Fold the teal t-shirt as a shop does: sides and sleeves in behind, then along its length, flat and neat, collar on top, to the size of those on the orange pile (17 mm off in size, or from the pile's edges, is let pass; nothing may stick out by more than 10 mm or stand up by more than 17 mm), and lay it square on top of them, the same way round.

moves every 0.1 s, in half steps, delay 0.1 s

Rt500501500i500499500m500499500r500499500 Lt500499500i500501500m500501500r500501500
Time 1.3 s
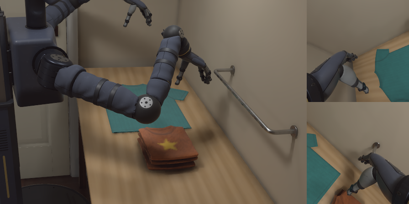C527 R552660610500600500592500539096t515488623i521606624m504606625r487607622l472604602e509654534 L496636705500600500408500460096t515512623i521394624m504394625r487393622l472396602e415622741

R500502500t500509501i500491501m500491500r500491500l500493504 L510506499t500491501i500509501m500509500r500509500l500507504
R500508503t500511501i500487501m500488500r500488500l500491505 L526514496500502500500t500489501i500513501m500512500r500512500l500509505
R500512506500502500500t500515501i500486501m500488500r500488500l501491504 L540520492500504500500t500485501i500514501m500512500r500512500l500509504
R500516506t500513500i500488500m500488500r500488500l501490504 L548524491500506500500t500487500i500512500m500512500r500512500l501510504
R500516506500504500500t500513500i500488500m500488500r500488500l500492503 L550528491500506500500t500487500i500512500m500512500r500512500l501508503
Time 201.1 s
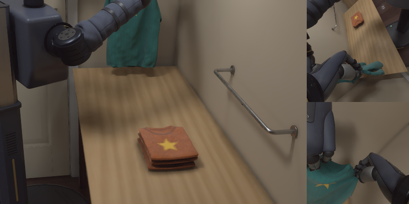C527 R507599742492594533509468594000t515541624i522551626m504550626r488547621l472549609e497587630 L469599733492594534450467580000t515462625i522450626m505449625r487453621l472451610e399586729

hold
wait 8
R500526497 L499528498
R500554494503500500500 L499554496499498498500
R502566490504500502500 L502564493500498500500
R504560483 L505558485
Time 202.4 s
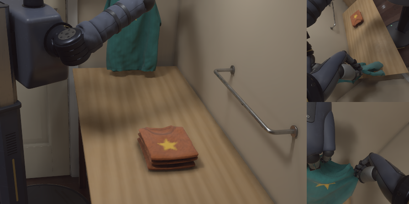C527 R507606742492594534509467594000t515541624i522551626m504550626r488547621l472549609e501589627 L469606733492594534449467579000t515462625i522450626m505449625r487453621l472451610e397590731

R506552474501500502500e536510459 L506552474503500500500e488522513
R508546464503500500500e536506453 L508546464e489516509
R508540454504500502500e538506446 L509540455503500500500
R511538448 L511538448503500500500
R514532446503500500500 L513534444503500500500
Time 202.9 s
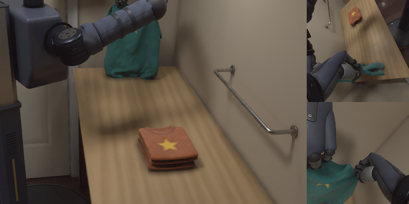C527 R509619733491593537510464593000t515541624i522551626m504550626r488547621l472549609e511593615 L471619724492593536449465579000t515462625i522450626m505449625r487453621l472451610e395596734

R514530443503500500500 L514532443
R513530441 L513530441501500502500
R513530441501500502500 L513530441503500500500
R513532444501498502500e521510442 L513530444503500500500
R511532446501498502500e517508443 L511530446
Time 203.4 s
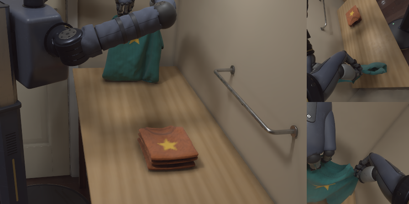C527 R512627719491592539510462592000t515541624i522551626m504550626r488547621l472549609e519595599 L475627710491592538449463578000t515462625i522450626m505449625r487453621l472451610e399599734

R511532448501500502500 L513532447501500502500
R511532448501500502500 L511534448e519500492
R512534450501500502500 L511534448
R512534450503500500500 L511532451502500499500
R511536451 L511534451503500500500
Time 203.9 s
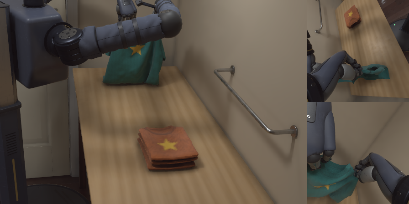C527 R516636704490591541511460591000t515541624i522551626m504550626r488547621l472549609e523598584 L478637695490591540449461577000t515463625i522450626m505449625r487453621l472451610e405599731

R511538451501500502500 L511536451
R511538451501500502500 L511538451503502500500
R512536450503500500500 L511538451
R511538451 L511536451503500500500
R511538451501500502500e499522453 L511538451
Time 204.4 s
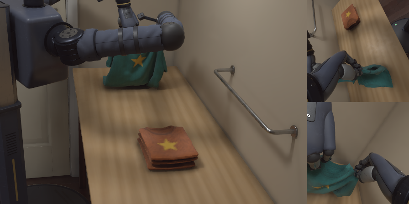C527 R519646691490590543511458590000t515541624i522551626m504550626r488547621l472549609e525604570 L481646682490590542450459576000t515463625i522450626m505449625r487453621l472451610e412602728

R511538451501500502500e496518453 L511540451503500500500
R509540452503498500500 L511540454
R511540454503498500500 L511538451503500500500e532504475
R512540453501500502500 L511540451
R509540452501500502500 L512540453
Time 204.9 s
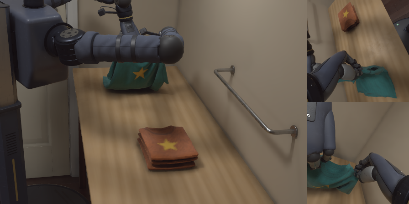C527 R522657678489589544510457589000t515541624i522551626m504550626r488547621l472549609e524611558 L484657669490589545450457575000t515462625i522450626m505449625r487453621l472451610e421605722

R509542452503500500500t507541474 L511540454503500500500
R511542454503500500500 L509542455
R509538458 L509540458
R506524474 L506524474
L502508490500500500500
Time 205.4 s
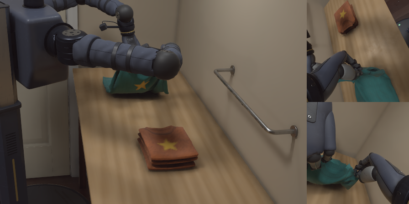C527 R525668666489588546511455589000t515541624i522551626m504550626r488547621l472549609e522620546 L487668657489588546450455574000t515462625i522450626m505449625r487453621l472451610e430609715

hold
R498498504500500500500
hold
hold
hold
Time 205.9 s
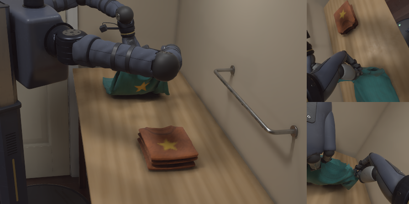C527 R525668666489588546511455589000t515542623i522551626m504550626r488547621l472549609e521621545 L487668657489588546450455574000t515462625i522450626m505449625r487453621l472451610e431609714

R500500500t507540475
hold
hold
hold
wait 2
Rt506540475i496473486m502484491
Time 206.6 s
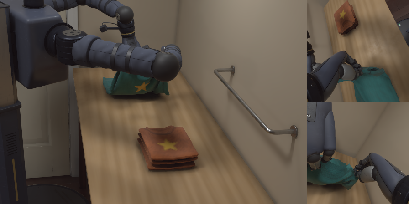C527 R525668666489588546511455589000t515543623i522552626m504550626r488547621l472549609e521621545 L487668657489588546450455574000t515462625i522450626m505449625r487453621l472451610e431609714

hold
hold
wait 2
R502510487 L501508489501500502500
R506520476503500500500 L503518476
R508528467 L508526467503500500500
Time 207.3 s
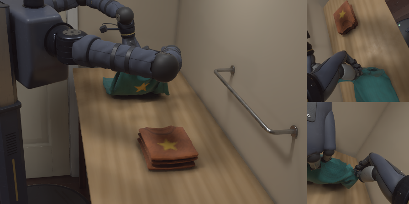C527 R525669664489588546511455589000t515544623i522553626m503550627r488547621l472549609e521622544 L488669656489588546451455574000t515462625i522450626m505449625r487453621l472451610e432609713

R508530464 L510530462
R509536461 L509536461e525536474
R509540461 L507540459e525560474
R510544457 L509544458
R510546457e487514482 L509546455e523554465
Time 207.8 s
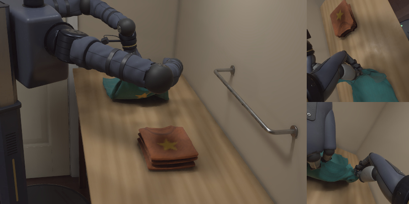C527 R528679654489587547511454588000t515544623i522553626m503550627r488547621l472549609e517628536 L490679645489588547451454574000t515462625i522450626m505449625r487453621l472451610e438618706

R509548455e481520474 L509548455e520564465
R510548457 L509550458t507464475e516562463
R509552458 L509550461t508464476i496523487e513552463
R510550462 L509552461e510558460
R508552464e481532484 L508552464t503488495i498506497m499504498r500496500l500497500e507556462
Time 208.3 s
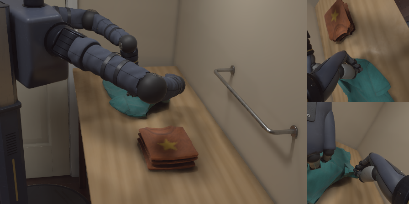C527 R531692643489587547511454588000t515544623i522553626m503550627r488547621l472549609e512633529 L493692634489587547451454574000t513451622i522453625m505450625r487453621l472451610e443633696

R507550468e481536484 L507550468t502502501i499499500m499500500e501558465
R505550472e484532490 L505546472t503489496i498506497m500504498e500554466
R505544478e486528493 L505544478t504484493i499510496m500505498e497546471
R503540482e488528495 L504538483t503483492i500510496e493540474
R503534485e489526496 L502532487t502492496i501506498m500503499e496532480
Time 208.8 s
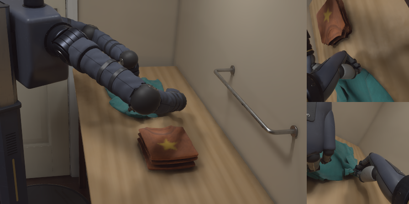C527 R532705635489587547511454588000t515544623i522553626m503550627r488547621l472549609e508641526 L495705626489587547451454574000t513452623i522450625m503449625r487449621l472448610e443647687

R501518492 L501518492t501501499i500501500m500501500
R500506497 Lt500505500i499498500m500499500
L500500500t500503500i499499500
Lm500499500
Li501498501l500499500
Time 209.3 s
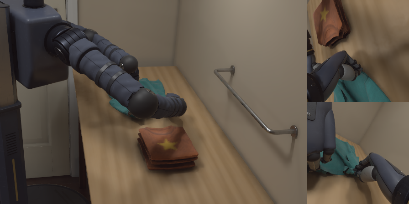C527 R533708634489587547511454588000t515544623i522553626m503550627r488547621l472549609e506645526 L495708625489587547451454574000t512456622i522452625m503448625r487449621l472448610e443651684

Rt504526485i497482491m501492494r499506501l499506501 Lt501505500i502493502m500496501r500495501l499495500
Rt501500498i499503499m501510499r500512501l498513501 Lt501516501i502483503m499487502r500487501l499488500
Rt500481501i499516500m501516499r499521501l499521501 Lt501522501i501479502m499482501r500484500l500483500
Rt500477502i497517499m501521500r500516500l501515500 Lt501518501i500481501m501486499r501489499l501485500
Rt500477502i498517499m501515499r501509499l501509499 Li499488499m501491498r500490500
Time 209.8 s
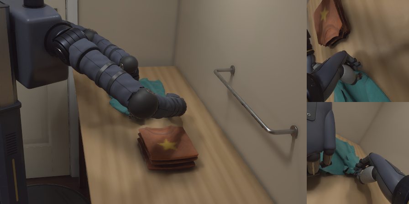C527 R533708634489587547511454588009t515537623i522561626m504562626r487562622l471565611e506645526 L495708625489587547451454574022t513472623i524436628m502434627r487436622l471434610e443651684

Rt500490501i499507500m500506500r501506499l501506499 Li498494498m501496499l501495499
Rt500498500i500502500 Lt501501500i499498498
Rm500499500 Li499500499l500499500
Lt501499501m501500500
Rt500501500i500499500
Li499501500m501501500
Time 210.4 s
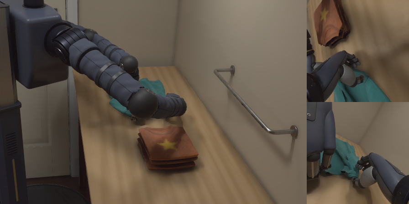C527 R533708634489587547511454588034t515522624i521571625m504571625r488571621l472573610e506645526 L495708625489587547451454574035t514478624i522428626m504428626r487429622l472427609e443651684

hold
L500492500
R500498500 L500486500
R500492497 L499480498
R502484493 L499476498
R501478489 L500474500
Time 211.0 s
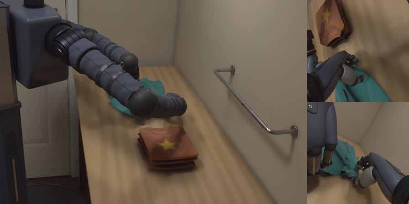C527 R533707633489587547511454588033t515523624i521571625m504571625r488571621l472573610e506644525 L495705625489587547450454574034t515478624i521429626m504429626r487429622l472427609e443650684

R502476487e492490488 L500476500
R504478489 L498480501
R501482492 L498484501
R501484507499502498500 L495488512497498500500
R501488523496502498500 L488490523494496500500
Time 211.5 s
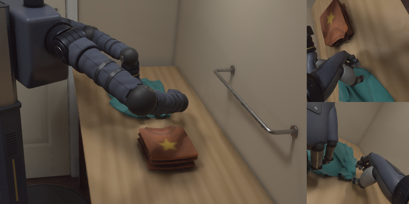C527 R534702631489588547511454588033t515523624i521571625m504571625r488571621l472573610e505640523 L495700625489588547450454574034t515478624i521429626m504429626r487429622l472427609e444648685

R502490536493502498500 L483492533493496501500
R501488541492504497500 L480494535493496501500
R501488544492504497500 L480494538492494499500
R501488547492504497500 L478494542490494498500
R502490551490504495500 L475494545489494499500e469496559
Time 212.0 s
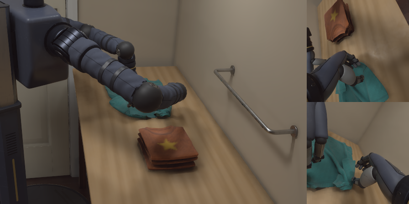C527 R534699640492591541512460591033t515523624i521571625m504571625r488571621l472573610e509640528 L490698634488591540447460575034t515478624i521429626m504429626r487429622l472427609e439649695

R502492554489504496500 L475496548489494499500e466494558
R500494555489504496500 L475496551489492499500
R502494554489506496500 L474498549489492499500
R502496554490506495500 L474500549489494499500
R503500553490504495500 L475502548489494499500
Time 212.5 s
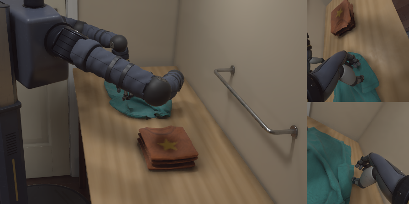C527 R535697655497595533515468594033t515523624i521571625m504571625r488571621l472573610e516641540 L483697646487595529442469575034t515478624i521429626m504429626r487429622l472427609e428650711

R505502551490504495500 L475502545490494501500
R503504550490504495500 L477502544490494501500
R502504546490504495500 L480504541492494499500
R501506541492504497500 L482504537492494499500
R502506536493504498500 L482504531492494499500
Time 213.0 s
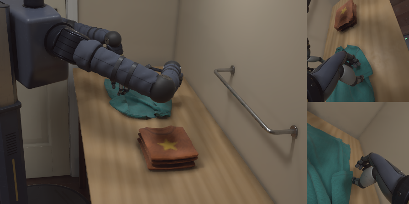C527 R536699668502597524517476596033t515523624i521571625m504571625r488571621l472573610e521644553 L477698657487597520437476574034t515478624i521429626m504429626r487429622l472427609e415653721

R501504528495502497500 L485504526494496500500
R502502517497502497500 L492502515
hold
hold
R499500498
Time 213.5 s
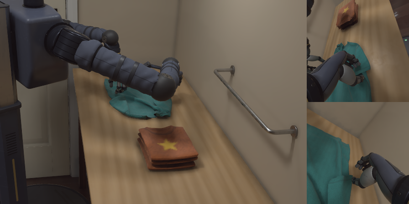C527 R536700673504598521518479596033t515523624i521571625m504571625r488571621l472573610e522646561 L475698662486598516435479573034t515478624i521429626m504429626r487429622l472427609e408654725

hold
R498504501 L498504501
R501508502 L497510500
R501510502 L497512500
R501510502 L497512500
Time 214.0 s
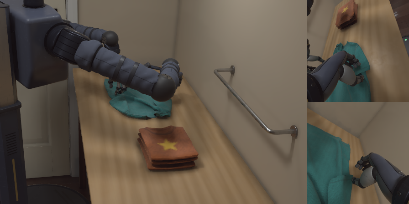C527 R536701673504598521518479596033t515523624i521571625m504571625r488571621l472573610e522647561 L474700662486598516436479573034t515478624i521429626m504429626r487429622l472427609e408655725

R501510502 L497510500
R501510502 L496510498
R501510502 L496512498
R501510502 L499512498498500501500
R501510502 L499512498
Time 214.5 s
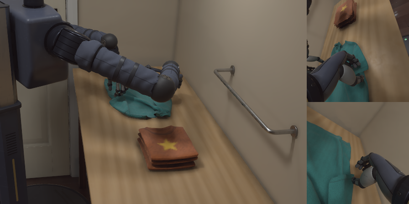C527 R537703673504598521518479596033t515523624i521571625m504571625r488571621l472573610e521648562 L474703661486598516436479573034t515478624i521429626m504429626r487429622l472427609e407656725

R501510502 L497510500
R500510500 L497510500
R500510500 L497512500
R501510502 L497512500
R501510502 L498512501
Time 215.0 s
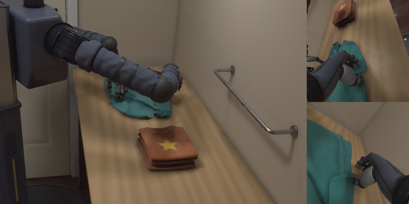C527 R537706673504598521518479596033t515523624i521571625m504571625r488571621l472573610e521649562 L473706661486598516436479574034t515478624i521429626m504429626r487429622l472427609e406658724

R501510502 L500512500
R500510500 L499512498
R500510500 L499510498
R500510500 L500510500
R500510500 L500510500
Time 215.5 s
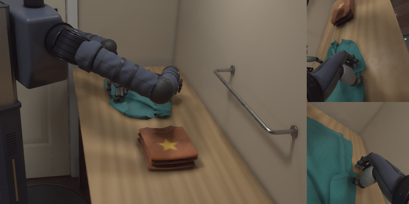C527 R537709674504598521518479596033t515523624i521571625m504571625r488571621l472573610e521650563 L473709661486598515436479574033t515478624i521429626m504429625r487429622l472427609e405659724

R500510500 L500512500
R500510500 L497510500
hold
hold
hold
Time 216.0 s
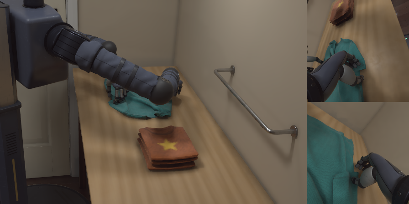C527 R537711674504598521518479596033t515523624i521571625m504571625r488571621l472573610e520651563 L473711661486598516436479574033t515478624i521429626m504430625r487429622l472427609e405660724

Lm500499500
R503500500 L499502498500498500500
R510502502500504500500 L492502497500496500500
R518502503498508501500 L486502493500494500500
R520502502498510501500 L484502493502492499500
R520502502500510500500 L485502492500492500500
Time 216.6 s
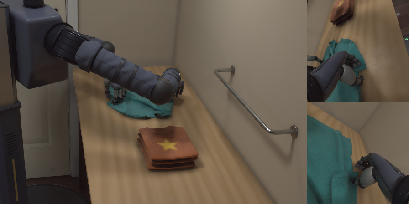C527 R540711674504598520522480595033t516523624i521571625m504571625r488571621l472573610e520652564 L471711660486598515433479571034t515478624i521429626m504429625r487429622l472427609e404661724

R517502501500510500500t499499501 L485500492500492500500m499499500
R518502500500510500500 L484500490500492500500
R518502500502510499500 L484504490500492500500
R520504499502510499500 L484504490500494500500
R520504499500510500500t498499500 L485504492500492500500m501501500
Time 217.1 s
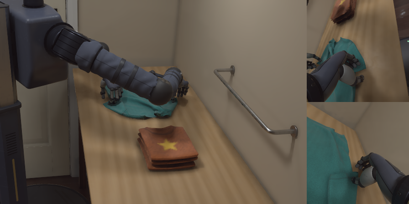C527 R545711674506598520531479593033t516523625i521571625m504571625r488571621l472573610e520653565 L466712658485598514428480566034t515478624i521429626m503429625r487429622l472427609e401663724

R520504499499510498500 L485504489500492500500i500500499
R519504497499510498500 L485502489500492503500
R519504497500510500500t498498499 L485502489501494502500
R520504496500510500500 L485502489500494500500
R520502496500510500500 L485500489500492500500i501499500
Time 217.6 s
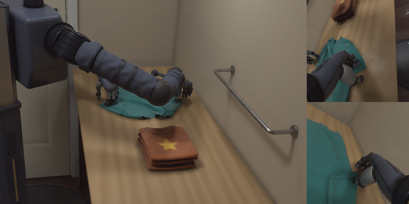C527 R550711674508598519539479590033t515523624i521571625m504571625r488571621l472573610e520654566 L462712655484598513423479561033t515478624i521430625m504430625r487429622l472427609e399665723

R520502496500510500500 L485500489500492500500i501498501
R520502496500510500500 L485502486500492500500m500499501
R519502494500510500500 L485502486500492500500m500499500
R519502494502510499500t499499501 L485504486501492502500
R519502494502510499500 L485504486501494502500i500499500
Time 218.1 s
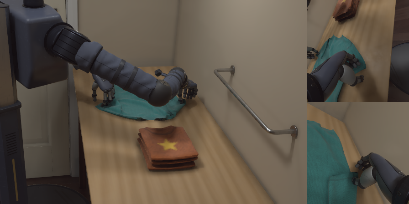C527 R555711672510598518548480585034t514522624i521571625m504571625r488571621l472573610e519655566 L458712651484598512419480555034t515478624i521429625m504429625r487429622l472427609e398667722

R519502494500510500500 L485502486498494501500
R519504494499512498500 L485502486498492501500
R520504493499510498500 L487502488501492502500
R520502493500510500500t499500500 L485502486501492502500i500499501
R519502492500510500500t499500500 L488502486500494500500
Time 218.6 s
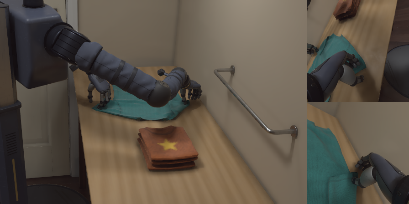C527 R560711671512598517556479581034t515522625i521571625m504571625r488571621l472573610e519656567 L455712648482598510415479549034t515478624i521429625m504429625r487429622l472427609e397670721

hold
R504502499 Li500499500
hold
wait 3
R500500500t499501499
hold
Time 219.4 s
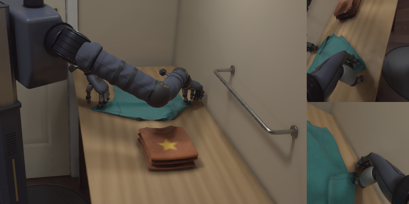C527 R562711670512598516559480578034t515522625i521571625m504571625r488571621l472573610e519656567 L453712646482598510414480547034t515478624i521429626m504429625r487429622l472427609e397671720

R502500499
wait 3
Rt500500501
hold
L496502498501498502500
L492502494i501500500
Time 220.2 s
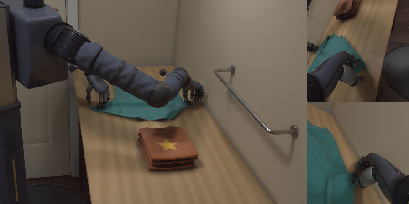C527 R562711670512598516558479578033t515523625i521571625m504571625r488571621l472573610e519656567 L453712646482598510414480547034t515478624i521429625m504429625r487429622l472427609e397671720

L489502491500498503500
L489504491500496503500
L489504491
L488504489500498500500
L490504488500496500500
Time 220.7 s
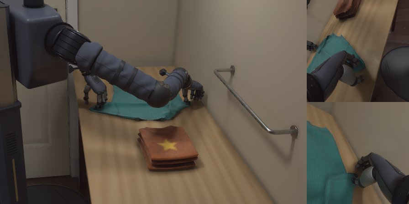C527 R562711670512598516558479579033t515523625i521571625m504571625r488571621l472573610e519656567 L451712644481598509413479544034t515478624i521429625m504429625r487429622l472427609e397673718

L490502488i500499500m500501500
Rt500500499 L489502491501498502500
L489504491501496502500m500501501
L489504491
L489502491501498502500
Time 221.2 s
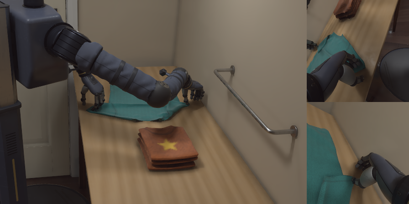C527 R562711670512598516558479579033t515523624i521571625m504571625r488571621l472573610e519656567 L449712641481598509411479541033t515478624i521430625m504430625r487429622l472427609e397675716

L491504489500498500500m499499500
L491504489498496501500
Rt500500501 L491504489i500499501
L491504489501498502500
L492504491501498502500m500498501
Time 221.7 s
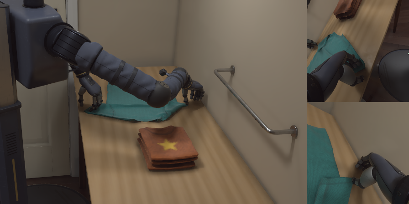C527 R562711670512598516558479579033t515522624i521571625m504571625r488571621l472573610e519656567 L447712639481598508410479538033t515478624i521430625m503430625r487429622l472427609e397677715

hold
Lm501498500
Rt500501499 Li501498500
hold
R500496500498500501500 Li501497501
R496490498497500503500 Li501497501
R493486498495500504500
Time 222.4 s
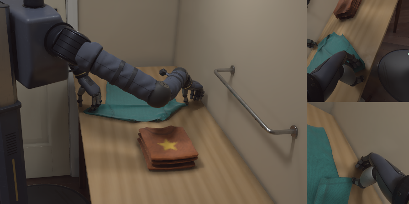C527 R562711670512598516559480579033t515523624i521571625m504571625r488571621l472573610e519656567 L446712638481598508410479537033t515478624i521430625m504429625r487429622l472427609e398677714

R492484497492500507500
R489486496491500505500 Lm500500501
R489492496491500505500
R492498497491500508500
R492502497491500508500 Li500496500
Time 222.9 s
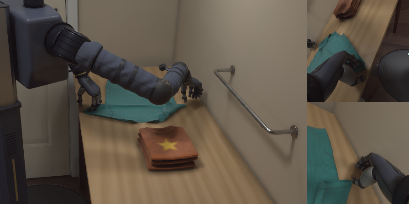C527 R559708669508599511559487579033t515523624i521571625m504571625r488571621l472573610e520653567 L446712638481598508410479537033t515478624i521430625m504429625r487429622l472427609e398677714

R492506497492500507500
R493508498494500505500
R496508498495500504500
Lm499499500
Li500497501
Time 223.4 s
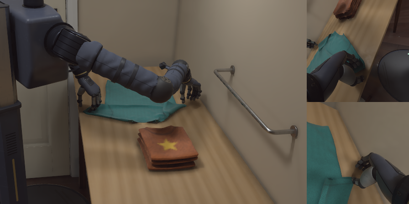C527 R557709668502600503560496580033t515523624i521571625m504571625r488571621l472573610e521653569 L446712638481598508410479537034t515478624i521429625m504429625r487429622l472427609e398677714

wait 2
R498502501
R498506501499500498500
R498510501 Lm500499501
R500510500
R500510500 Lm501499501
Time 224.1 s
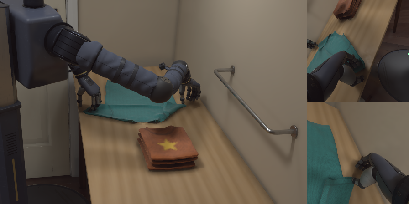C527 R557711668503600503560496580033t515523624i521571625m504571625r488571621l472573610e520653570 L446712638481598508410479537033t515478624i521429625m503429625r487429622l472427609e398677714

R500508500 Li501496501
R500508500
R502510499
R502510499 Lm500498500
R499512498t500500501
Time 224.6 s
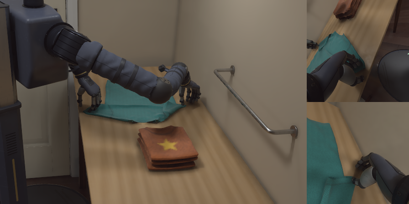C527 R557713668503600503560496580033t515523624i521571625m504571625r488571621l472573610e520654570 L446712638481598508410479537034t515478624i521429626m504429626r487429622l472427609e398677714

R500514500
R503502500 L501500502500500500500
R502502499
L503502500i500498500m499500500
Lm500501500
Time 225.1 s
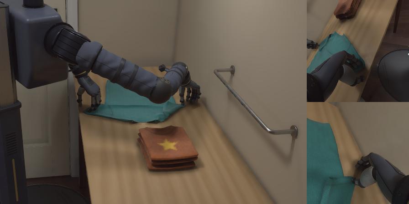C527 R557712668502600502560497580033t515523625i521571625m504571625r488571621l472573610e520654571 L446712638481598508410479537035t515478624i521428626m504428625r487429622l472427609e397677714

Lm500501500
Li500499500m500501500
hold
R500502497
R499496496 Li500499500
R498490494500502500500
R496488493500504500500t500499499 Li500499500
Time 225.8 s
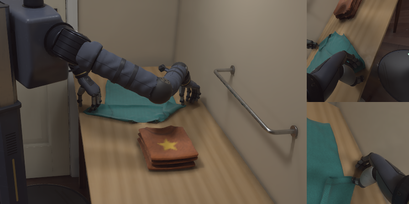C527 R557712668502600502560497580033t515523625i521571625m504571625r488571621l472573610e520654570 L446712638481598508410479537034t515478624i521428625m504429625r487429622l472427609e398677714

R495488494500506500500 Li500500501
R495494494501506502500
R495498494501506502500
R498504494500504500500 Li500500499
R498506494t500500501 Li500500499
